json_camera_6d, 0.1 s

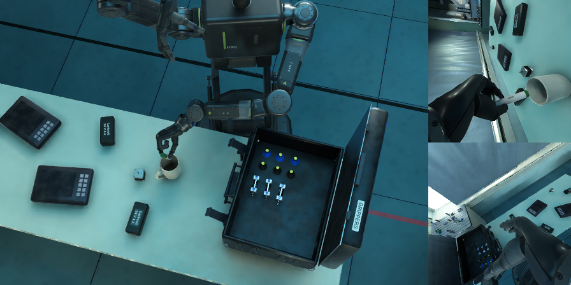R -81 -285 1536, 67 64 37, -74 65 20, 96, tips 15 -12 123, 21 106 124, 4 106 125, -13 107 122, -28 104 102. L -184 48 2043, -8 94 34, 99 13 -11, 3, tips 18 -33 125, 19 -59 125, 6 -45 63, -10 -43 56, -22 -42 51. Camera 2073, -5 -41 -91
{"right": {"position": [-0.081, -0.285, 1.536], "rotation": [0.108, 0.410, -0.906, -0.736, 0.645, 0.204], "gripper": 0.096, "thumb": [0.015, -0.012, 0.123], "index": [0.021, 0.106, 0.124], "middle": [0.004, 0.106, 0.125], "ring": [-0.013, 0.107, 0.122], "little": [-0.028, 0.104, 0.102]}, "left": {"position": [-0.184, 0.048, 2.043], "rotation": [0.147, -0.321, 0.935, 0.986, 0.125, -0.112], "gripper": 0.003, "thumb": [0.018, -0.033, 0.125], "index": [0.019, -0.059, 0.125], "middle": [0.006, -0.045, 0.063], "ring": [-0.010, -0.043, 0.056], "little": [-0.022, -0.042, 0.051]}}

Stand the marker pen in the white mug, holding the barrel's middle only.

{"right": {"position": [-0.081, -0.285, 1.536], "rotation": [0.109, 0.410, -0.906, -0.736, 0.645, 0.203], "gripper": 0.096, "thumb": [0.015, -0.012, 0.123], "index": [0.021, 0.106, 0.124], "middle": [0.004, 0.106, 0.125], "ring": [-0.013, 0.107, 0.122], "little": [-0.028, 0.104, 0.102]}, "left": {"position": [-0.184, 0.049, 2.047], "rotation": [0.146, -0.321, 0.936, 0.986, 0.125, -0.111], "gripper": 0.000, "thumb": [0.021, -0.054, 0.117], "index": [0.019, -0.041, 0.118], "middle": [0.006, -0.045, 0.062], "ring": [-0.010, -0.043, 0.056], "little": [-0.022, -0.042, 0.051]}}
